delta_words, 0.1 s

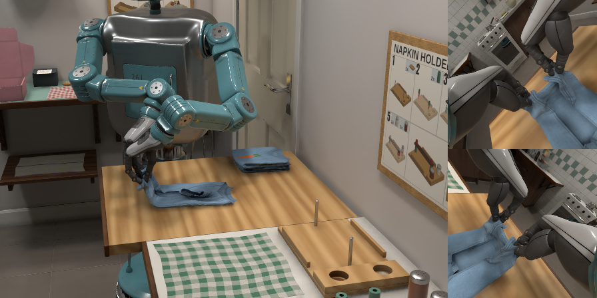R -240 596 1558, 10 99 -13, -80 0 -60, 0, tips 15 39 125, 23 52 126, 3 48 123. L -226 598 1467, 0 100 7, 100 0 2, 0, tips 15 -37 125, 22 -52 126, 6 -52 125. Base. Camera 684, 0 33 94, 100 1 0

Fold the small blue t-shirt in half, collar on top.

R right 13 up 9 away 2 tipnear 1 ccw 2t505536481i495473486m501495496 L right 13 up 9 away 2 ccw 2t505463481i496525487m499511494 B500500500
